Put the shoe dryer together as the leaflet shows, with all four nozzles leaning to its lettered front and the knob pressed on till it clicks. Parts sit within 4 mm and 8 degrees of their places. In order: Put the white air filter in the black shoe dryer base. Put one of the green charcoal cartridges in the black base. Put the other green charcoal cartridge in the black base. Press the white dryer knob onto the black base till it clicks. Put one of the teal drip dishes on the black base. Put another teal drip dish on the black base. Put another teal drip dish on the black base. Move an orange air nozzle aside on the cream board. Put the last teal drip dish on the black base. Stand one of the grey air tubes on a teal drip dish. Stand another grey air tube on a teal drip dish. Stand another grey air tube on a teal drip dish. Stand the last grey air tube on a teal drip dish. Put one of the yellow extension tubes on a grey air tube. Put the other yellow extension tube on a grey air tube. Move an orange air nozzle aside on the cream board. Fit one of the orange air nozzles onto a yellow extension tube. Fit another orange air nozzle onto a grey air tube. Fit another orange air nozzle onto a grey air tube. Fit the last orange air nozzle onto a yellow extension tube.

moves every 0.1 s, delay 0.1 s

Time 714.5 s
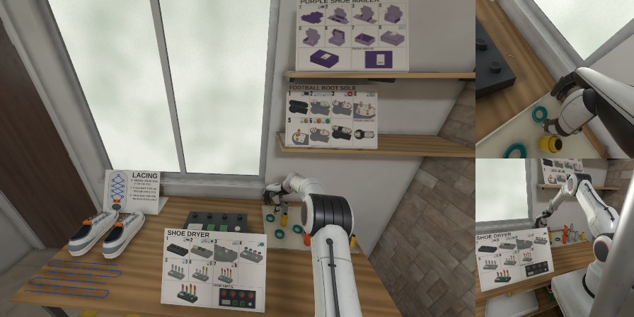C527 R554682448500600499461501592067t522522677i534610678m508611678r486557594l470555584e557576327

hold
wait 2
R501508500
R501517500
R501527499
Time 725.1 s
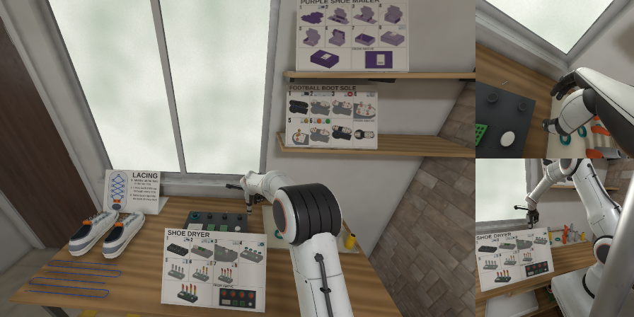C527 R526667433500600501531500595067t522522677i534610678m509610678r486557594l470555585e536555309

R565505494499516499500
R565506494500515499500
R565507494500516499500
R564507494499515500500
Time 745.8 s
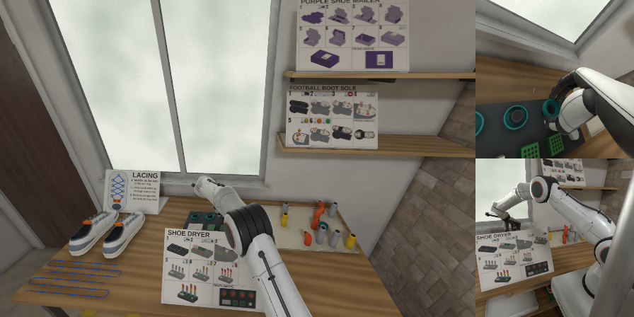C527 R483682438501600499565500576048t521530677i534597678m509600678r485561579l469559572e509582323

R501504500
R501504499
R501504499
R501504499
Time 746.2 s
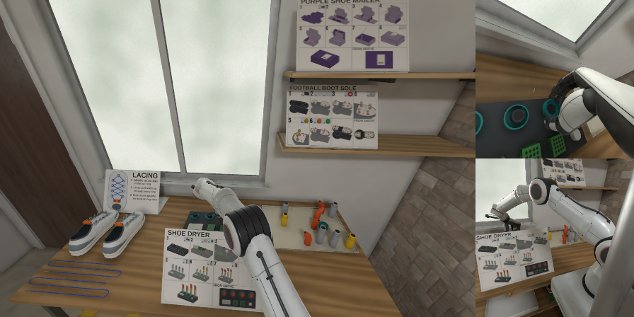C527 R483684438502600499565499576048t521530677i534597678m509600678r485561579l469559572e509584323

R501504499
R501504499
R501504499
R501504499
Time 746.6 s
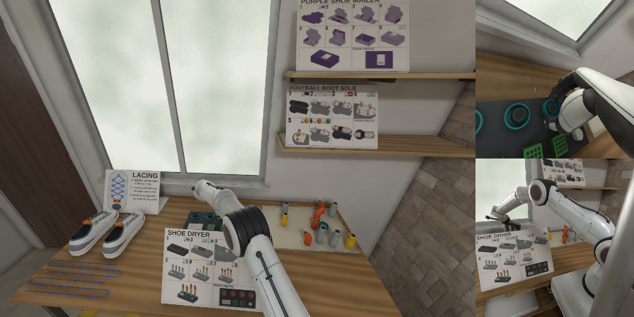C527 R483686438502600499565499576048t521530677i534597678m509600678r485561579l469559572e509585324

R501504499
R501504499
R501504499
R501504499
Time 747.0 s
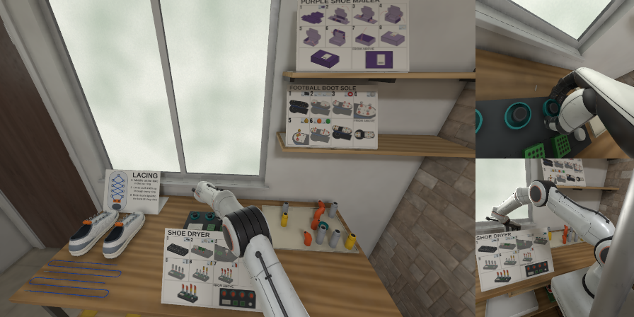C527 R483688438502600499565499576048t521530677i534597678m509600678r485561579l469559572e509585324

R501503499
R501499499
hold
Rt502515498
hold
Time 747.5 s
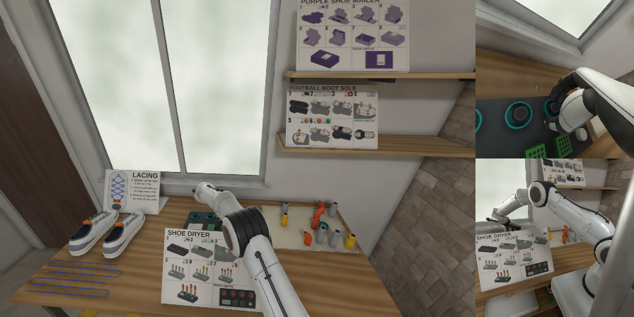C527 R483689438502600499565499576048t521530677i534597678m509600678r485561579l469559572e509586324

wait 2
R500499499t502514498
Rt501507499i499497499m500496499
Rt499500500i500501500m500501500
Rt500499500
Rt500498500i500501500m500502500
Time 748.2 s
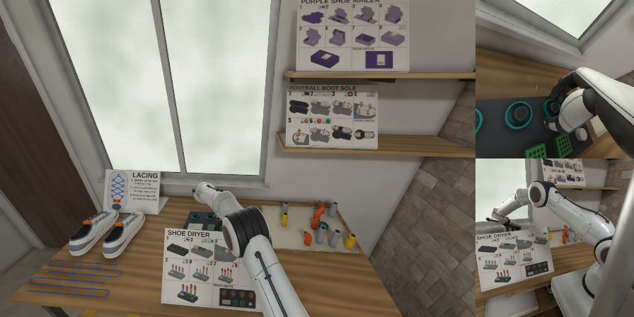C527 R483689438502600499565499576050t521528677i534599678m509601678r485561579l469559572e509586324

Rt500498500i500502500m500502500
R501497499t500497500i500503500m500503500
R502488499t500491500i500511500m500508500r500500504l500499502
R505477498t500494500r500499506l501497508
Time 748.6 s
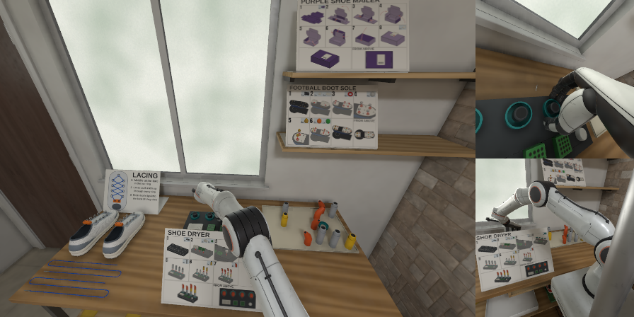C527 R483689438502600499565499576056t521526677i534601678m509604678r485561580l469559572e509586324

R515474497500499500500t500498500r500498505l501498505
R528479496500497500500t500502500r500497508l500499503
R543485495500493500500i499500500l501498504
R554488493499489500500r500498506
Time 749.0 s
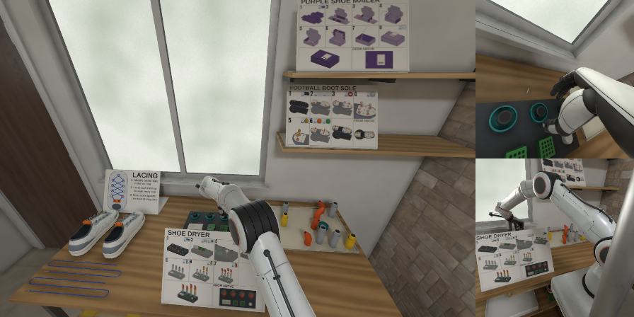C527 R492680437502600500562499578067t521522677i534610678m509610678r486558589l469556578e513578321

R561491492499484500500r500500503l501499503
R563492492500481501500r500500502l501500502
R562493491500480501500
R562493492500480501500l500501502
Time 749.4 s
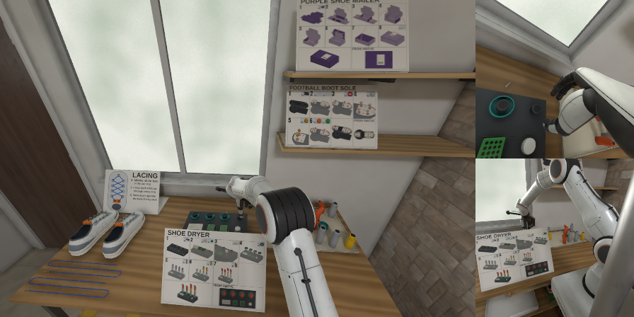C527 R517676435502600499540500592066t521523677i533610678m509610678r486557593l470554583e527563315

R551494494500484501500
R541495495500488500500
R535496495500489500500
R534496495500490500500
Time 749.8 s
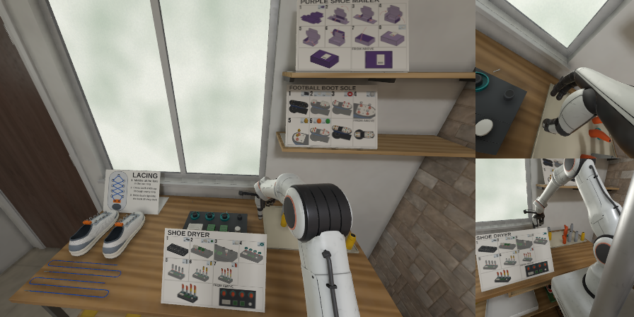C527 R539674432501600499515500599066t521523677i533610678m509610678r486557594l469555584e543556310

R532496495500491501500
R530496496500491501500
R531496496500490500500
R530496496499490500500
